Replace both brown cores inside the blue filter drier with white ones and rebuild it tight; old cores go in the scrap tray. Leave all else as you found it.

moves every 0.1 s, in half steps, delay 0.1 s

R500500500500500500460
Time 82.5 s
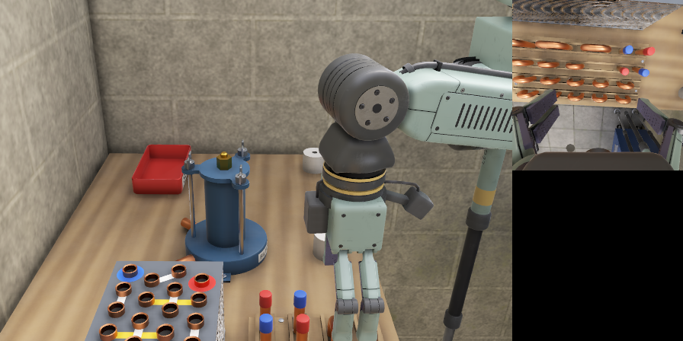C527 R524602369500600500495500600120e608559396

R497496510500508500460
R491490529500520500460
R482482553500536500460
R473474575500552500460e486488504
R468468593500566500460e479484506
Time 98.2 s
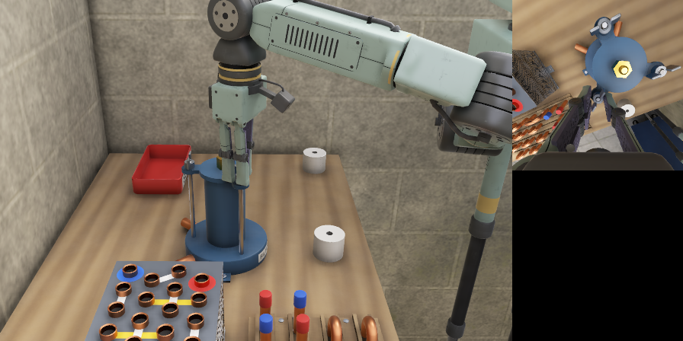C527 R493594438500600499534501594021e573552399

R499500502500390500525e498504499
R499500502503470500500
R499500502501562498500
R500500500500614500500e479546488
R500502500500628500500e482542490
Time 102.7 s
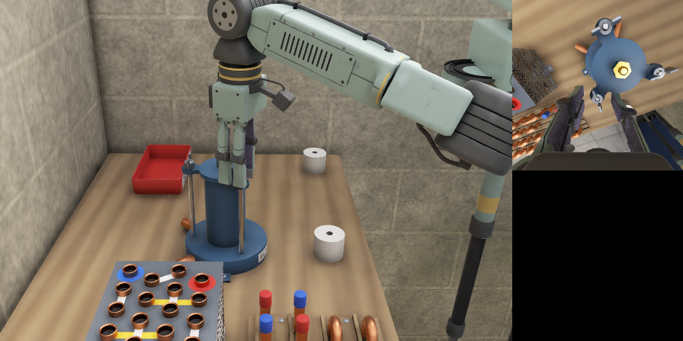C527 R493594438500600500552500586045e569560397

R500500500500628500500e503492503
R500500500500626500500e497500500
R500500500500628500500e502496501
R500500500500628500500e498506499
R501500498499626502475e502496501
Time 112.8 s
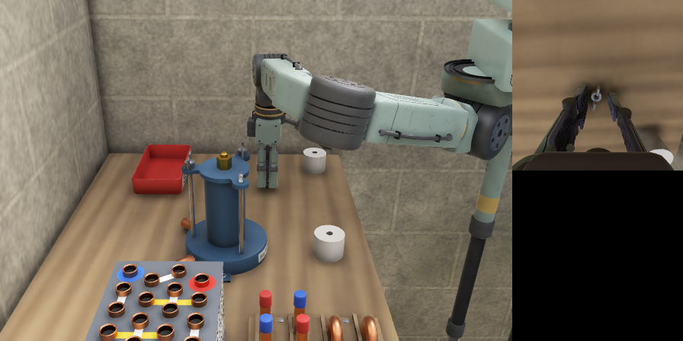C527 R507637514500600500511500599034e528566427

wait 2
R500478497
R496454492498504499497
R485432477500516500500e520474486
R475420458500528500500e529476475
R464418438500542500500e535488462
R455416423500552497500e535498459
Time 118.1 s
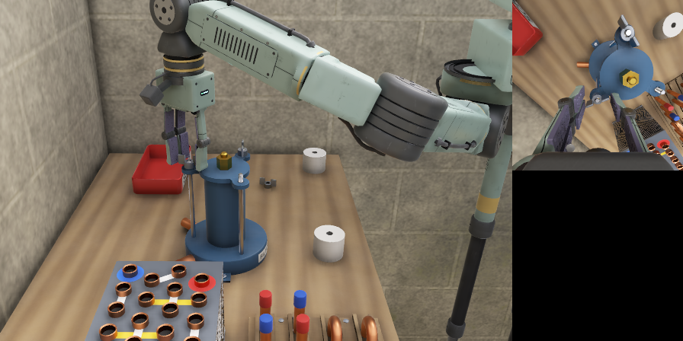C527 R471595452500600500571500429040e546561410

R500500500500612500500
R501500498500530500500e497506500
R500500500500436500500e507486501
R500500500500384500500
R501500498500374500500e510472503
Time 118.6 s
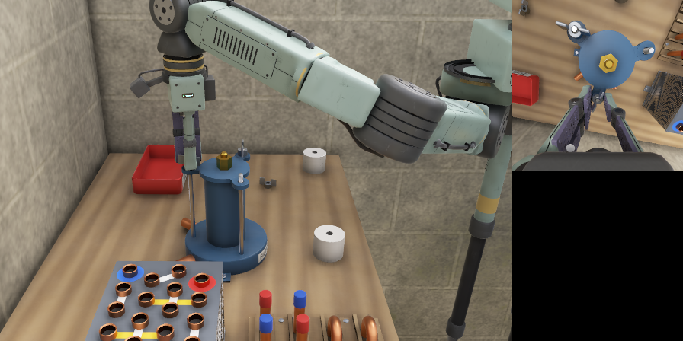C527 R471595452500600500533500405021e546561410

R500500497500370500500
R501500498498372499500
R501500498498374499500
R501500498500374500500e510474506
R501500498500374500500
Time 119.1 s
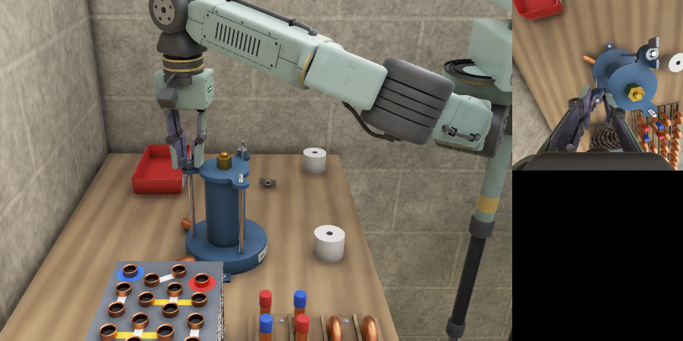C527 R471595452500600500599500487021e548556411

R503498500500374500500
R502498501500374500500e503490503
R502498501500374500500e500498500
R500500500500372500500e498504499
R500500500500374500500e498504499
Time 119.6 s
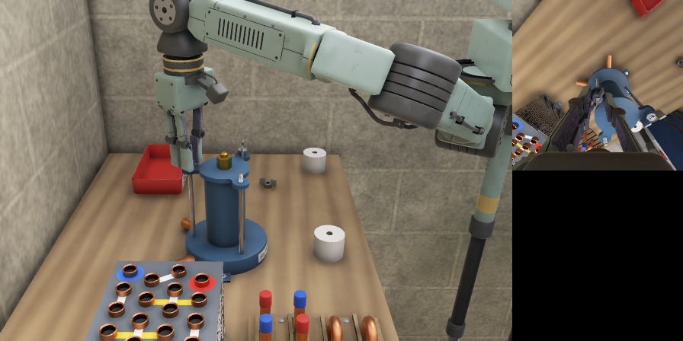C527 R471595451500600500554500584021e550552412

R502500501500374500500
R500500503500380500500e497504500
R500500503500422500500
R499500502500468500500
hold
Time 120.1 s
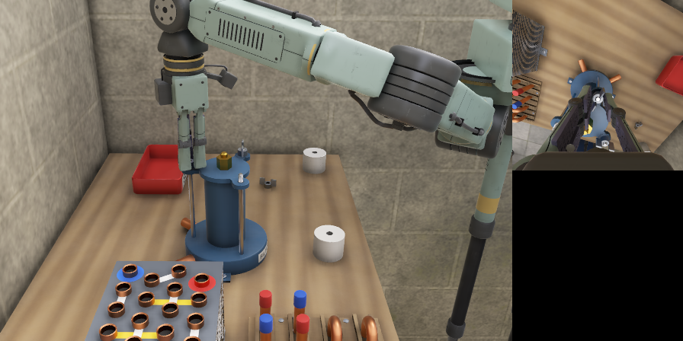C527 R471595452500600500460500592021e550552412

hold
R499500502500550500525
R499500502500600500500e488528492
R498500499501624498500
R500500500500626500500e488528495
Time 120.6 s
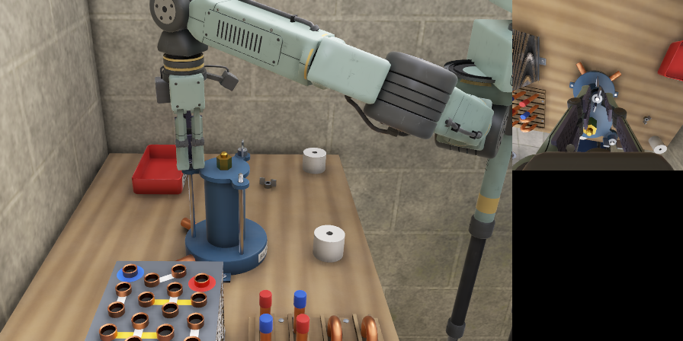C527 R471595452500600500490500599026e549555411

R500502500500626500500
R500500500500626500500e490524497
R500500500500626500500e497510497
R500500500500624500500e502494501
R500500500500626500500e500502500
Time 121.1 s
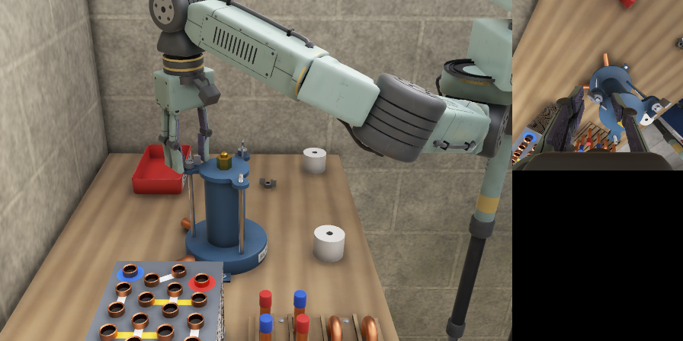C527 R471595452500600500585500553046e546561410

R500500500500626500500e500498500
R500500500500628500500e499496502
R501498498500626500475e497504500
R500500500500624500500e499498502
R498502499500626500500e503496500
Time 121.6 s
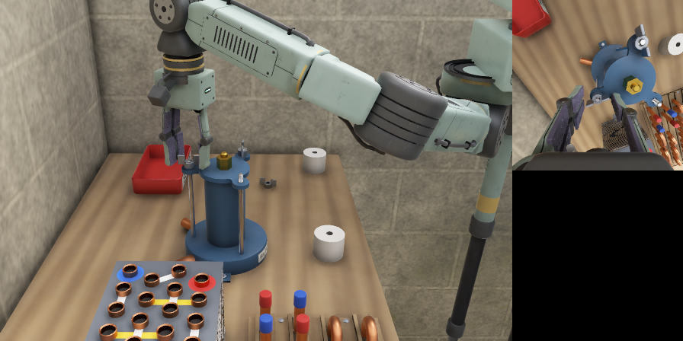C527 R471595452500600500585500447046e546561410

R500500500500626500500e497504500
R500500500500610500500
R500500500500530500500e497504500
R500500500500438500500
R500500500500382500500e510474503
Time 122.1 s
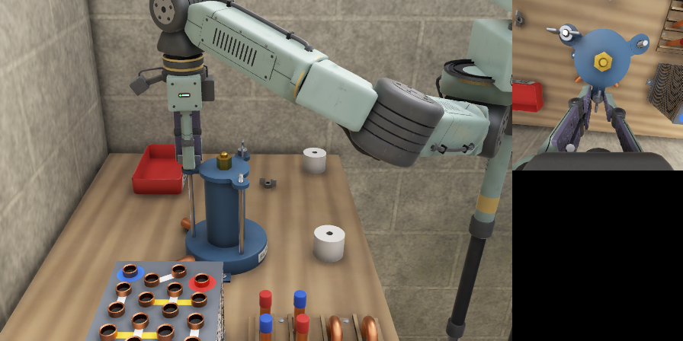C527 R471595452500600500514500401021e545563410

R500500500500372500500
R500500497500372500500e512468505
R501500498500372500500
R503498497500372500500
R501498498500372500500
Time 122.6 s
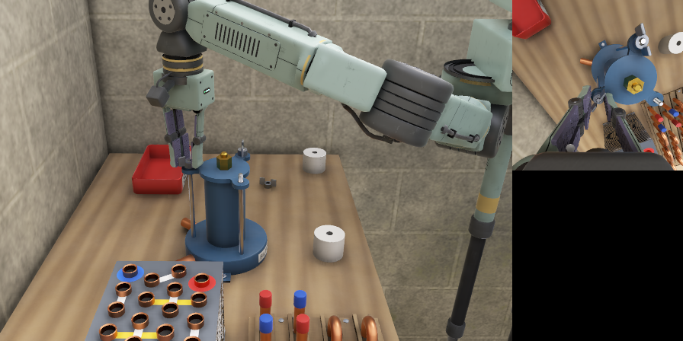C527 R471595452500600500594500465021e548556411

R503498500498372499500e509474508
R502500501498374499500
R502500501500374500500
R502500501500376500500e501502498
R502500501500372500500
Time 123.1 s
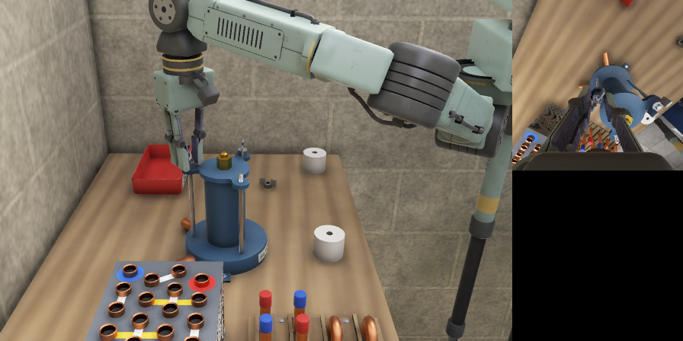C527 R471595451500600500572500569021e550551412

R500500500500374500500e497508497
R500498500500374500500
R500500503500382500500e497508497
R500500503500422500500
R500500503500470500500
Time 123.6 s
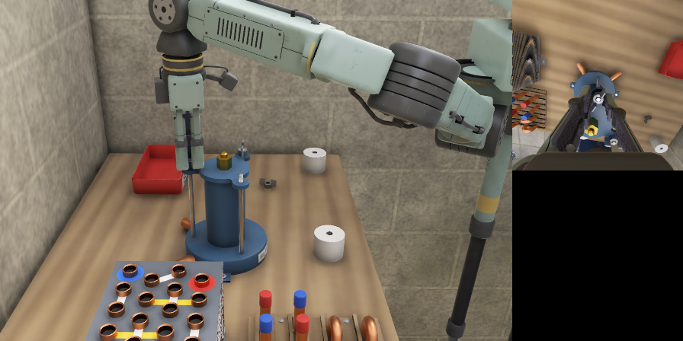C527 R471595451501600500470501595021e550552412

hold
hold
R500500500502550501524
R500500500502600501500
R498500499500626500500e485536493
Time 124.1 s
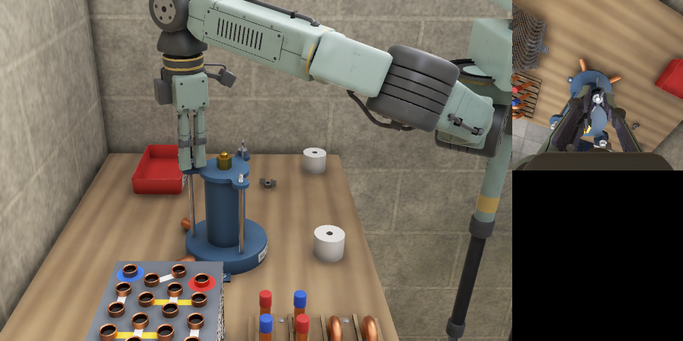C527 R471594452500600500468500595022e549553411

R500500500500626500500
R500500500500626500500e488524498
R500502500500626500500
R500500500498624499500e497498503
R500500500500626500500e502492501
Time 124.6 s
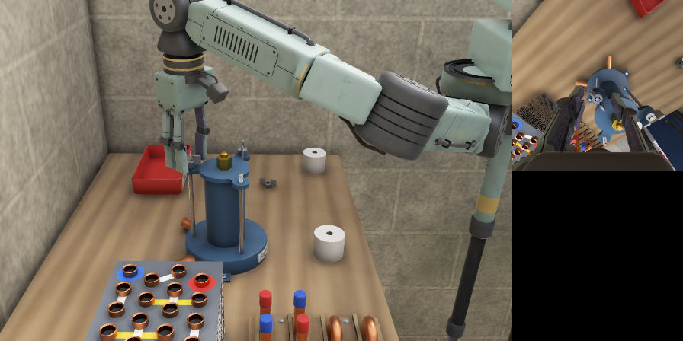C527 R471594452500600500571500570045e546562410

R500498500500626500500e500498500
R500502500500624500500e503496500
R500502500500626500500e499498502
R500500500500626500475e501504498
R500500500500626500500e500498500
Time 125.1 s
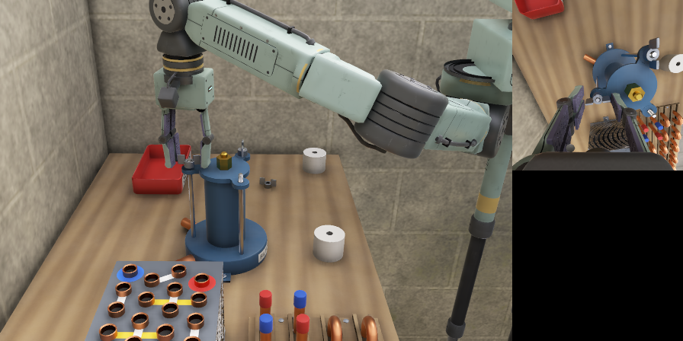C527 R471595452500600500594500467045e546560410

R500500500500626500500e500500500
R500498500500626500500e494508500
R500500500501610498500e502496501
R498500499500528500500e509478502
R500500500500434500500e513470503
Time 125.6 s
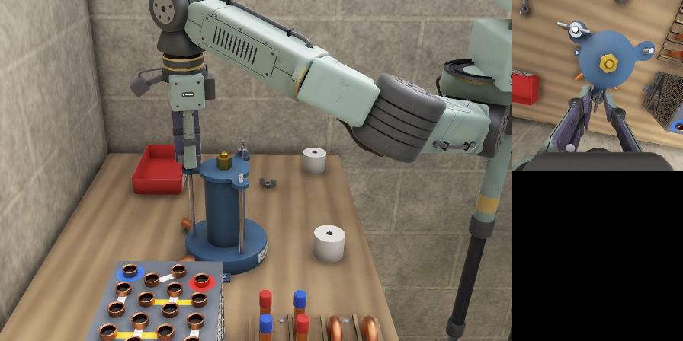C527 R471595452500600500515500401020e546561410

R500500500500384500500
R500500500500374500500
R500500497499372502500
R501498498500372500500e510476506
R501498498500374500500
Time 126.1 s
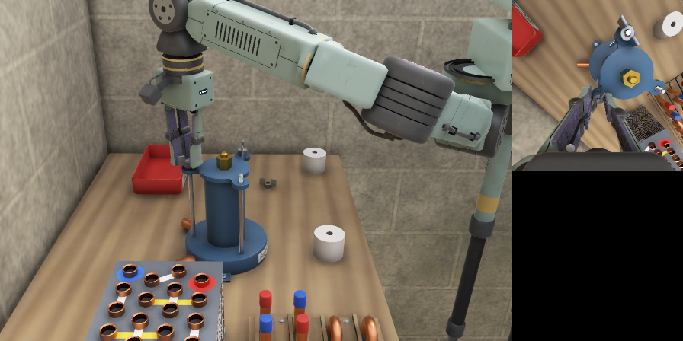C527 R471595452500600500584500446021e548555411

R501498498500372500500
R501500498498372499500e503490503
R503500500500374500500
R502500501500372500500e498502499
R502500501500376500500e496506499
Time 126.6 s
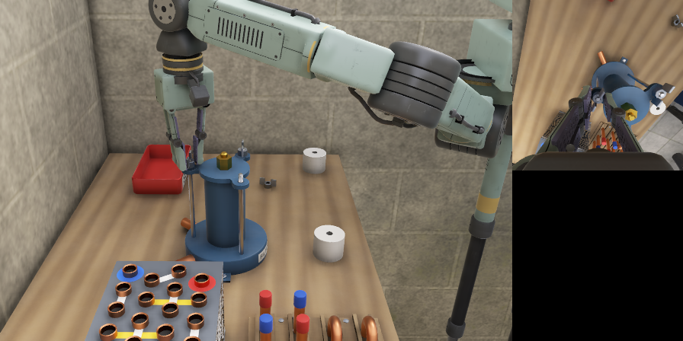C527 R471594451500600500585500552021e550551412

R500500500500376500500
R500500500500372500500e497502500
R502500501500372500500
R500500503500390500525e494512498
R500500503500474500500
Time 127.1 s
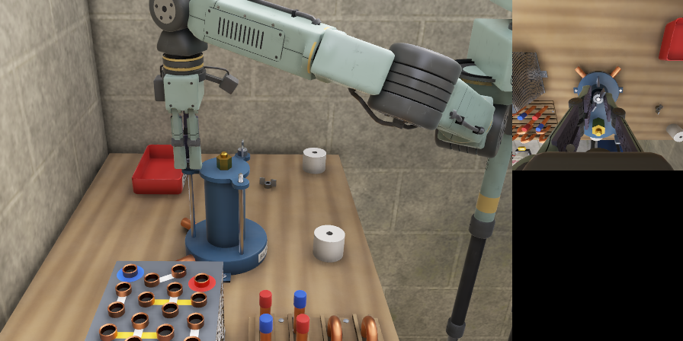C527 R471594451500600500491500600021e550551412

R499500502501562498500
R500500500500614500500e487530494
R500500500500626500500e491526495
R500500500500628500500
R500500500501626498500e488526498
